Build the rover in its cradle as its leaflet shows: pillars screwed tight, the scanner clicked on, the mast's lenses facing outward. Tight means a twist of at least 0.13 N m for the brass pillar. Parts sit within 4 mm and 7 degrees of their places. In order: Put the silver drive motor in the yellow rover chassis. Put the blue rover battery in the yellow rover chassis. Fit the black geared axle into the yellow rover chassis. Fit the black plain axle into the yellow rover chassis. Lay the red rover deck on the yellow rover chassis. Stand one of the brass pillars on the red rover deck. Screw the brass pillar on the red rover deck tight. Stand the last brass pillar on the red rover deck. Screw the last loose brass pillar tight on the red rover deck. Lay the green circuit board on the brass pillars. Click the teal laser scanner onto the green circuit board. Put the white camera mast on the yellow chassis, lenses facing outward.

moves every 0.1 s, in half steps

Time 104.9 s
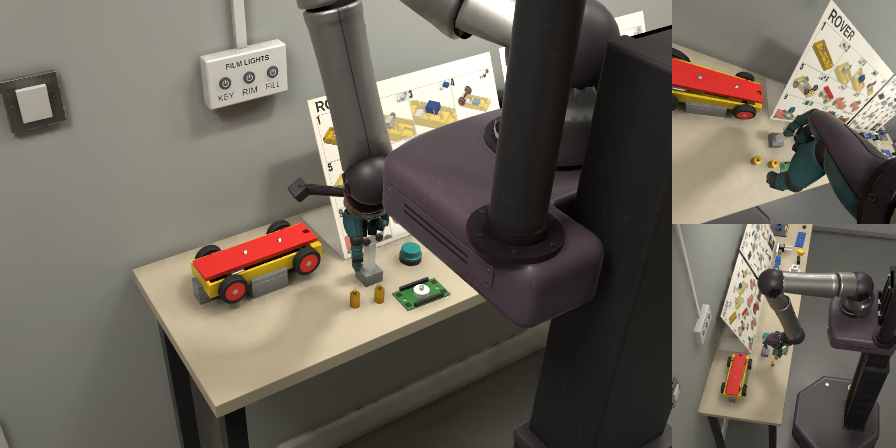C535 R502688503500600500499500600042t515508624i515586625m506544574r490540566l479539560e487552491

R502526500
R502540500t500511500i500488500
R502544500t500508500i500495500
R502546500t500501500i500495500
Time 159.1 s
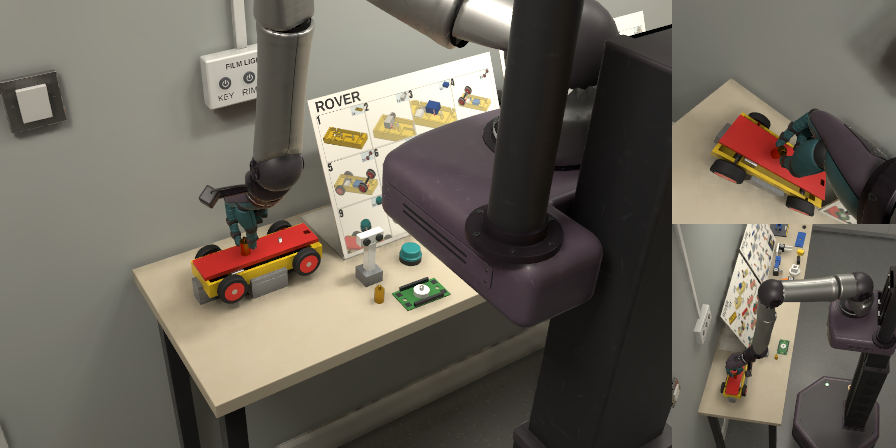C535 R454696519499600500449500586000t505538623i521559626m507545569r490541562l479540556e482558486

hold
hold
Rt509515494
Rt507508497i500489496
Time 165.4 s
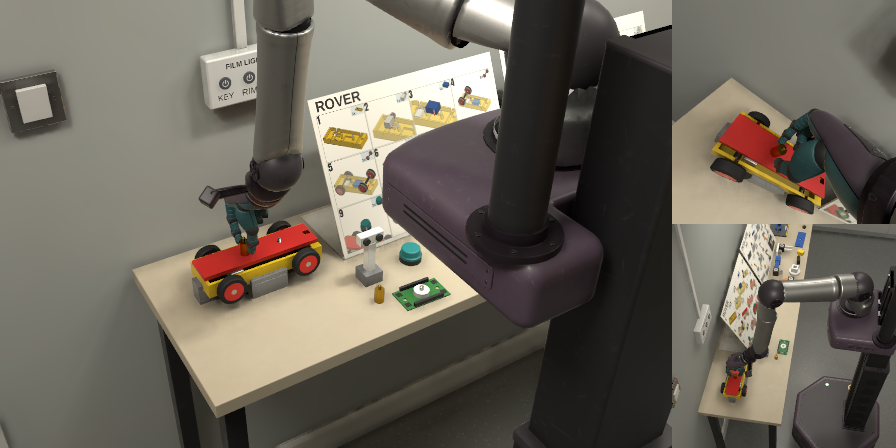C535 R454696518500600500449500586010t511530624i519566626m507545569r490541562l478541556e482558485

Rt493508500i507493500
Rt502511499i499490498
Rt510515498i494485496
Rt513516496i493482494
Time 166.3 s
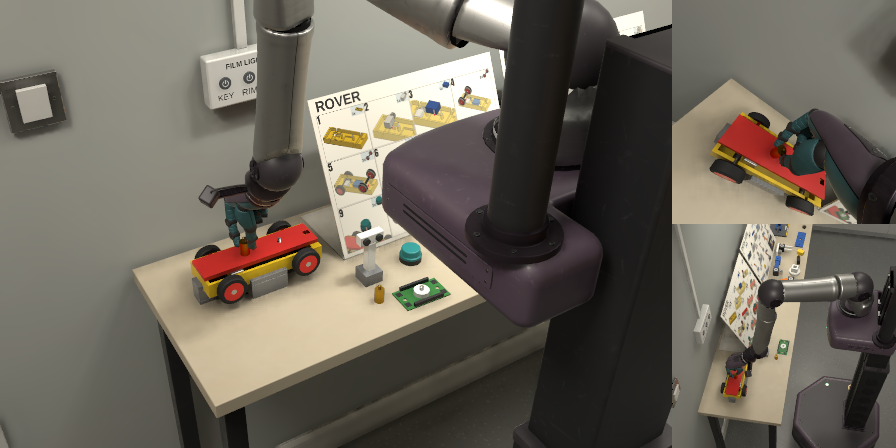C535 R454696519499600500449500586000t505539624i524558626m507545569r490541562l478541556e482558486

Rt515514494
Rt515515494
hold
Ri499483493
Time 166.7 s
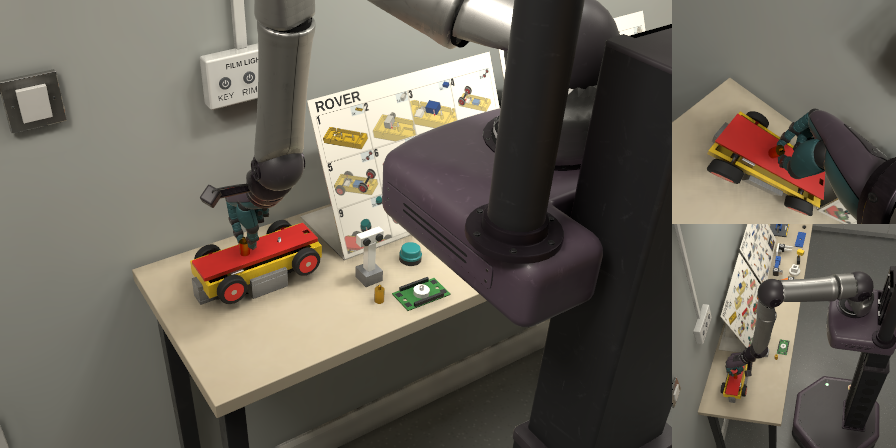C535 R455696519500600500449500586000t509538623i519559626m507545569r490541562l478541556e482558486

Rt507511496i499487495
Rt507500499i499498498
Rt506491501i499507500
hold
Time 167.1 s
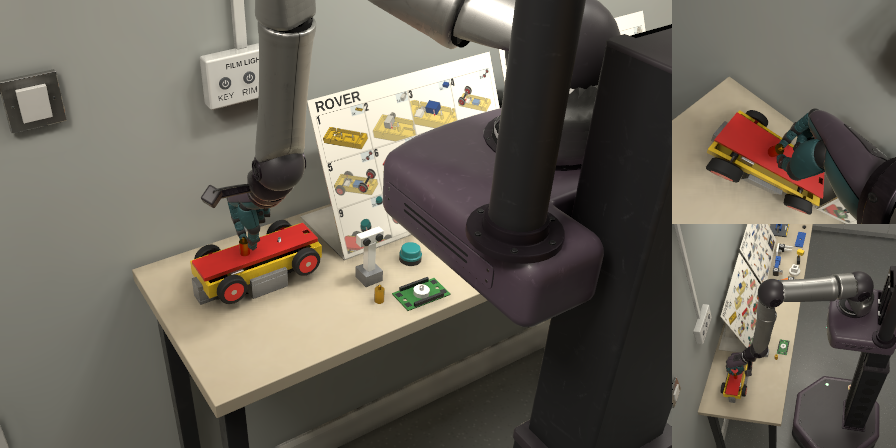C535 R455696519500600500450500586003t512535623i516562625m507545569r490541562l478541556e482558486

Rt503494501
hold
Rt499499500i501500500
Rt501500500i500499500
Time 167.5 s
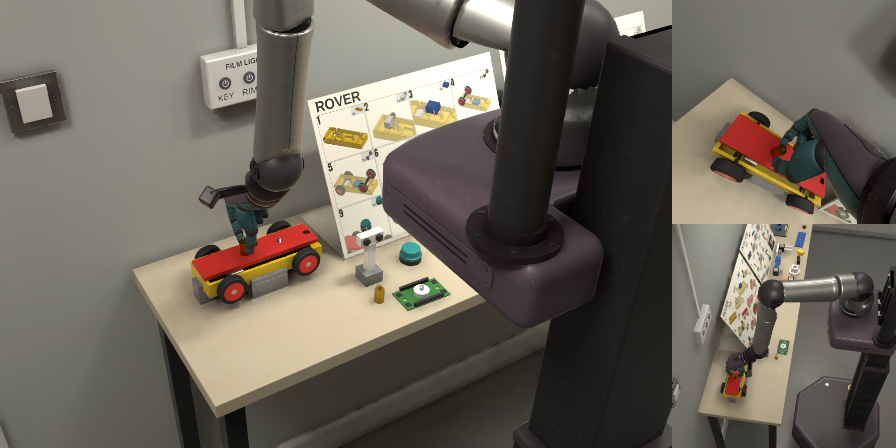C535 R454696518500600500449500586011t516530624i515566625m507545569r490541562l478541556e482558485

Rt500499500m500500502r500500501
Rm499499504r500500502l500500502
hold
Rm499499503r500500502
R502498498502500500500r500500502l500499501
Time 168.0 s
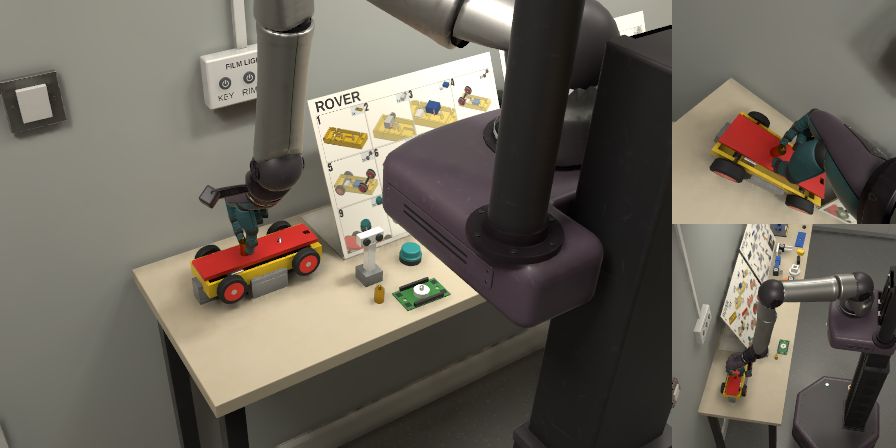C535 R454696519500600500449500586010t516529624i515565626m506544573r490541564l478541558e482558485

R501498496
hold
R502498498l501499501
hold
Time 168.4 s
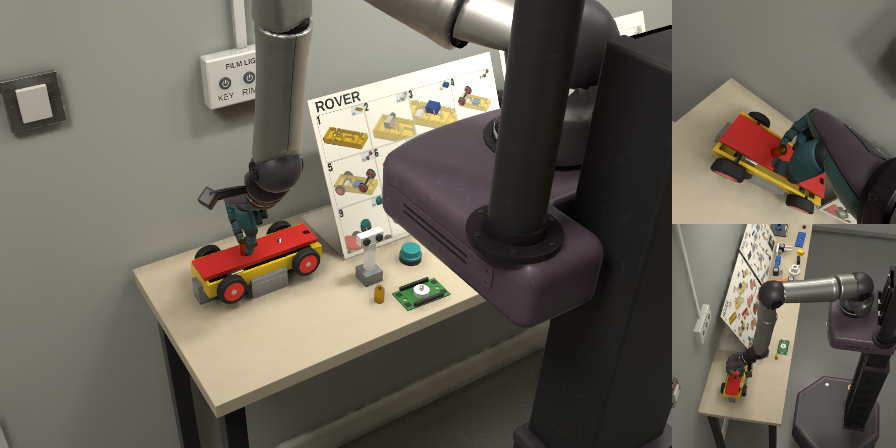C535 R454696518500600501449499586010t516529624i515565626m506544574r490541566l478540558e481558485

hold
Rt500503501i501494500
hold
Rt499504500i500499499
Rt500505500i500500499
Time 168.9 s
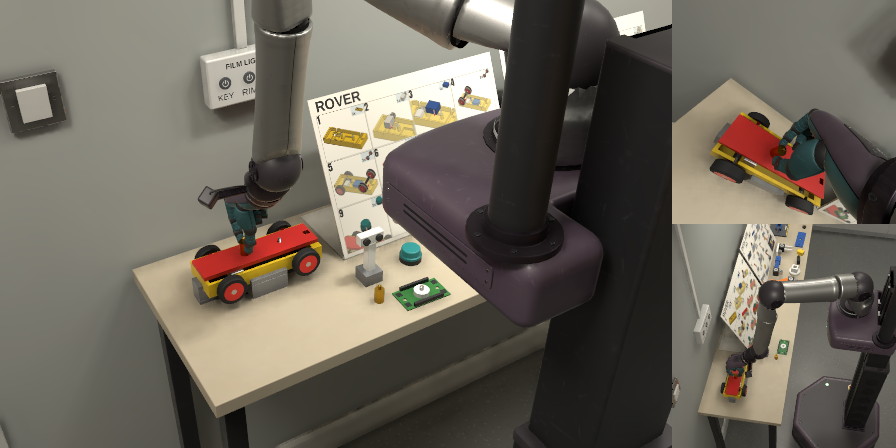C535 R454696518500600501449499586007t515532625i515564626m506544574r490541566l479539559e481558485

Rt500505500
Rt500505500
Rt500504499i500494499
Rt501509496i502487496m500499497r500500497l500500498
Rt502515494i503482494m500500497
Rt501516494m500500497r500500497l501500497
Ri502483494m500500497r500500497
Rm500500497l501501498
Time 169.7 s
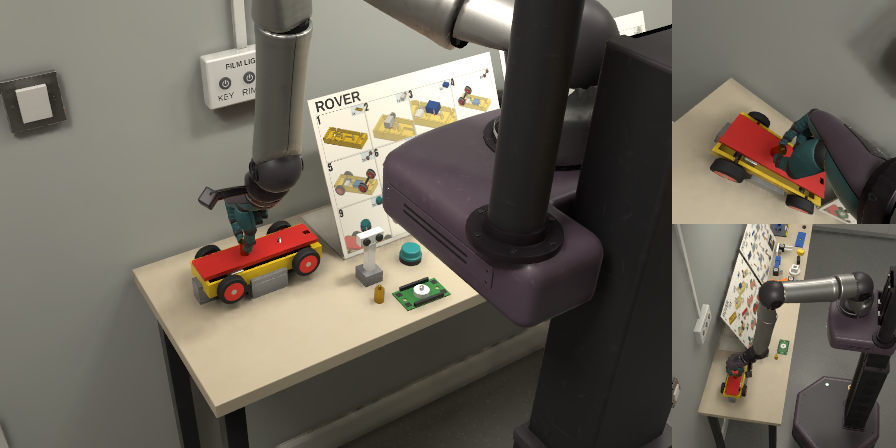C535 R454696518500600501450500586003t515535624i516563625m506544571r490541562l479539556e481558485

Rm500500497r500500497l500500498
Rm500500497r500500497l500500498
hold
Rm500500497r500501497l500501498
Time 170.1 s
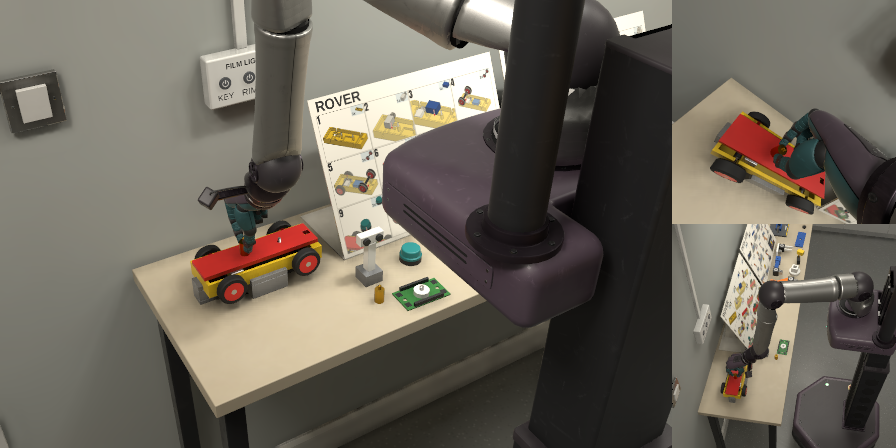C535 R454696518500600501449499586003t515535624i515563625m506544567r490540559l479539554e481558484

hold
Rm500500497l500501498
hold
Rm500501498r500501499l500501499
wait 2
Rt501512496i502488496m500499501r500499501l500499501
Rt500498500i500502500m500499502r500499502l500499502
Rt499495500i501505500m500499503r500499503
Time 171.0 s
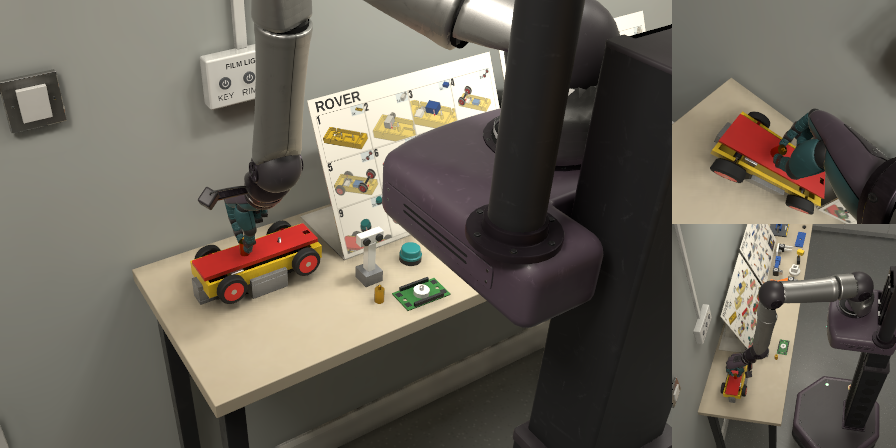C535 R454696518500600501449500586004t515535624i515563625m506544564r490541558l478540552e481558484

Rt495496500i504503500m500500503r500500503l501500502
Rt490500500i509500500m500500503l501500502
Rt488504500i512496500r500500502
Rt491507500i509494500m500500502
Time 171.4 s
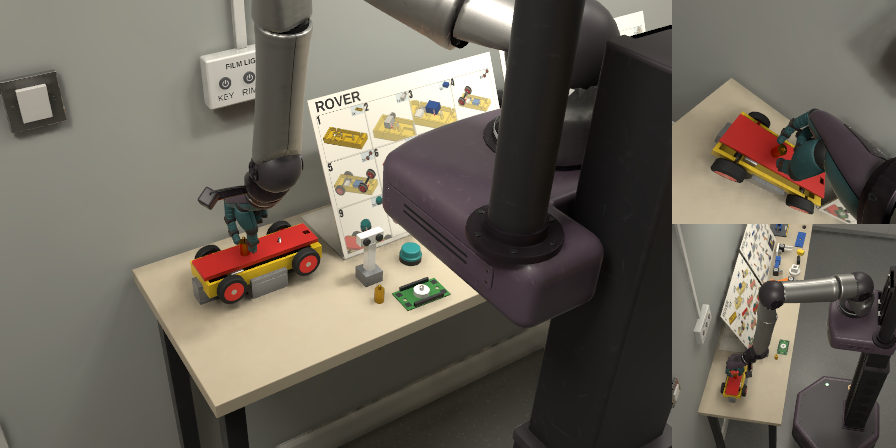C535 R454696518500600501449500586007t506532624i524565625m506544567r490541561l479540555e481558484

Rt499509500i503492499l500500501
Rt508514498i496487497r500500501
Rt513517496i493483494m500500501
Rt514510498i494488496l500500501
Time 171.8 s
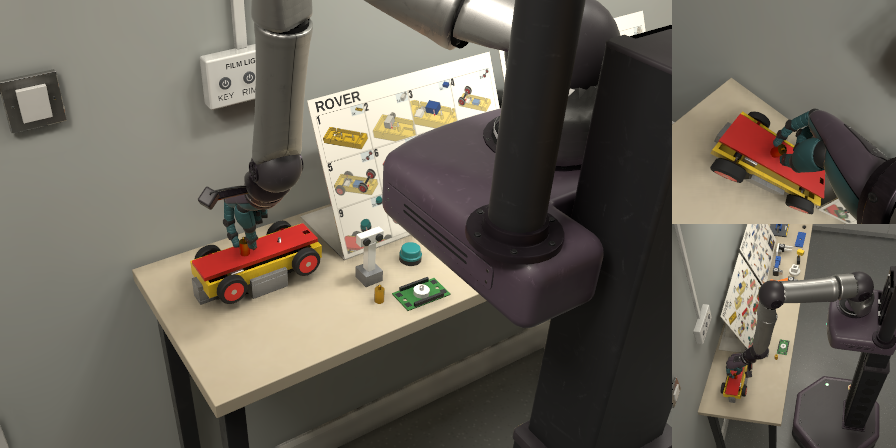C535 R454696518500600501449500586000t505540624i527558625m506544568r491541562l479540556e481558485

Rt514510498r500500501
Rt514511497m500500501
Rt515512496i496487495
Rt515514495i495487494
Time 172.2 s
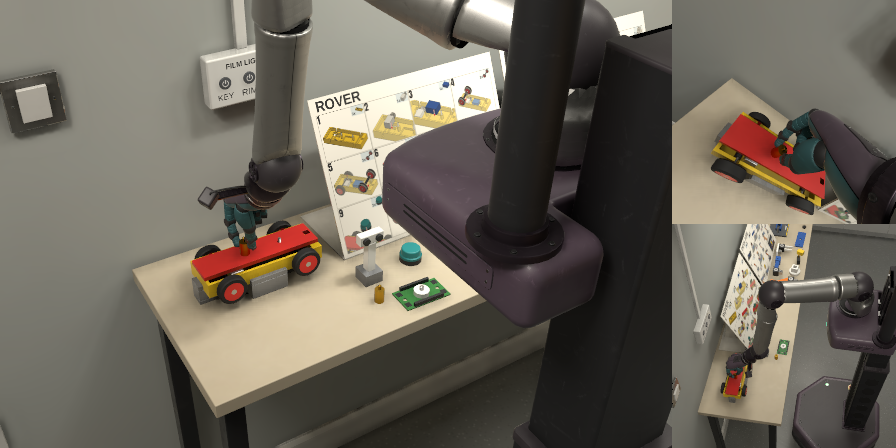C535 R454696518500600501449499586000t505540624i524559625m506544570r491541563l478540556e481558485

Rt515514494i495486494
Rt516515494
Rt517516494
Rt517517494i498485494
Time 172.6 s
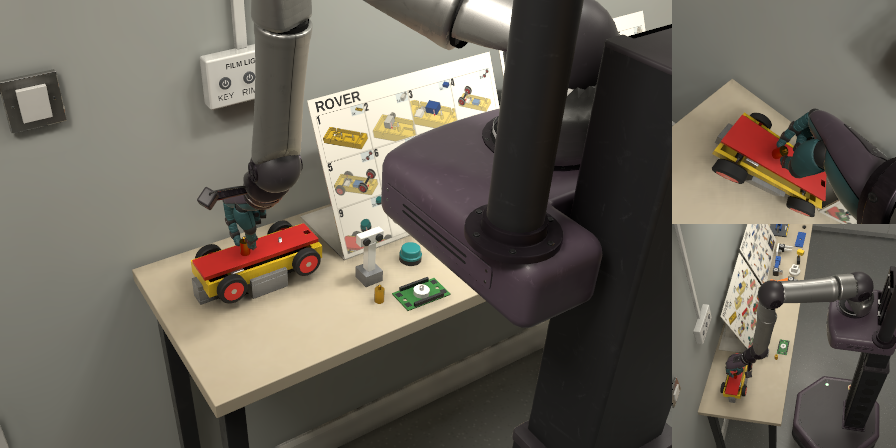C535 R453696518500600501449499586000t504538623i520559625m506544570r491541563l478540556e481558485

Rt513497501i496504500
Rt512494501i496506500
Rt509493501i498506500
Rt501496500i501504500
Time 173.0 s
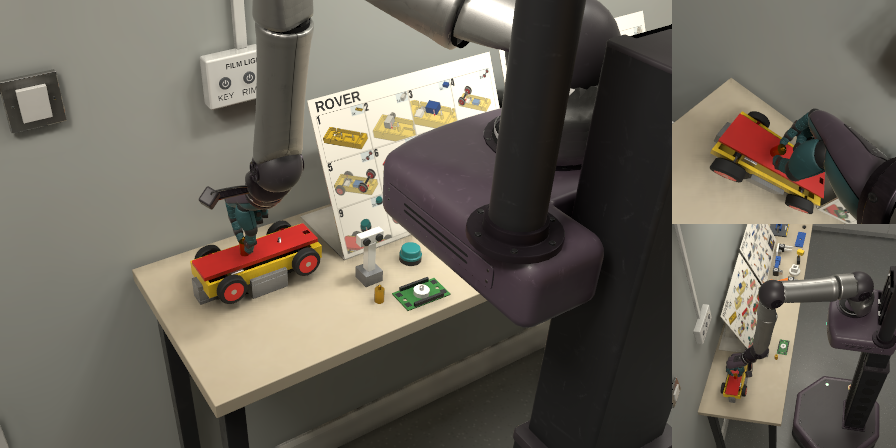C535 R454696518500600501449499586008t516532624i515566625m506544570r491541563l478540556e481558485

Rt493499500i507501500
Rt487503500i511497500
Rt487506500i511494500
Rt494508500i506492500
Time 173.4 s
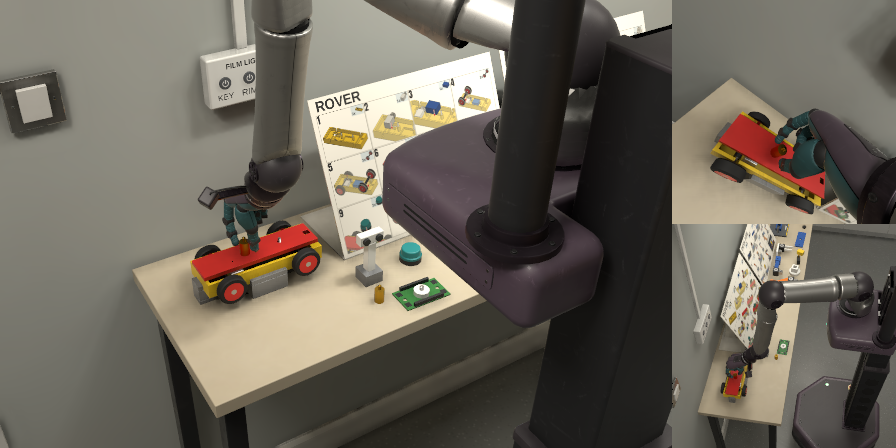C535 R454696518500600501449500586006t504533624i526564625m506544570r491541563l478540556e481558484

Rt505512499i499489498
Rt512516497i494484495
Rt513516496i493484494
Rt514510498i495488496
Rt514511497i495488495
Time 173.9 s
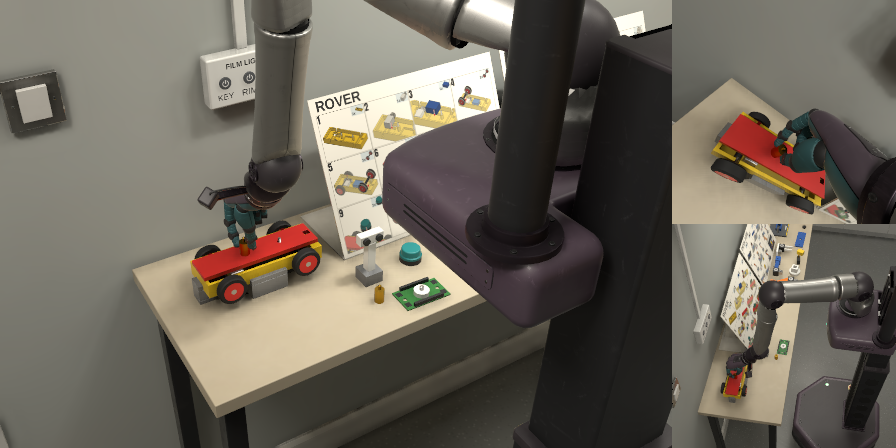C535 R454696518500600501449500586000t505540624i524558625m506544570r491541563l478540556e481558484

Rt515512496
Rt515513495i496487494
Rt516514494i496486493
Rt516515494
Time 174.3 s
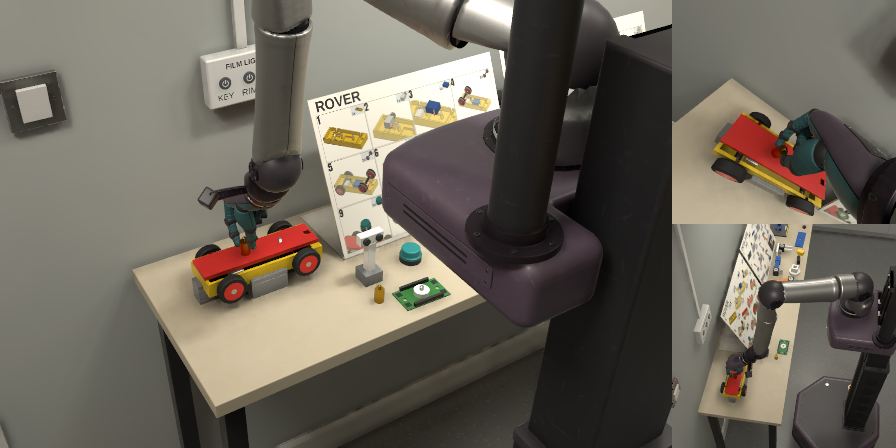C535 R454696518500600501449499586000t505539623i522559625m506544570r491541563l478540556e481558485

Ri496485494
Rt516516494
hold
Rt512510497i500490497
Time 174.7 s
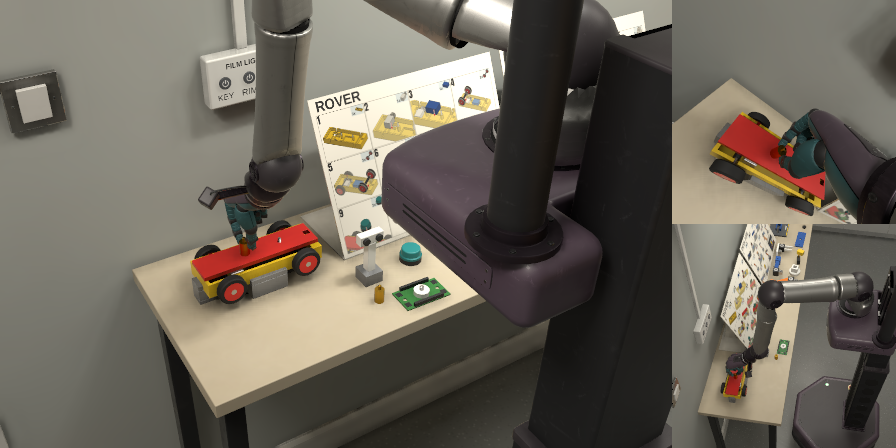C535 R454696519500600501449499586000t508538623i516561625m506544570r491541563l478540556e481558485

Rt509499500i500500499
Rt507493501i499507500
hold
Rt503496500
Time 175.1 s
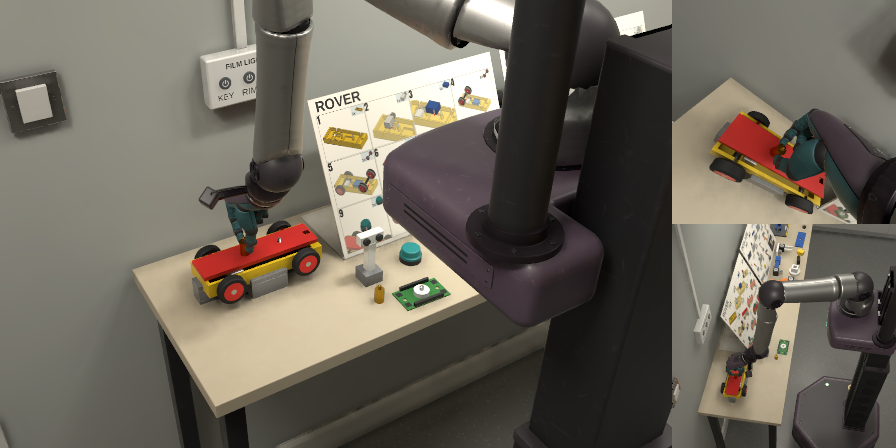C535 R454696518500600501449499586008t516532624i515566625m506544570r491541563l478540556e481558485

hold
Rt499499500
Rt500500501
Rt500498500i500498500m500500502r500500501l500500501
Rt499498500r500499503l501499503
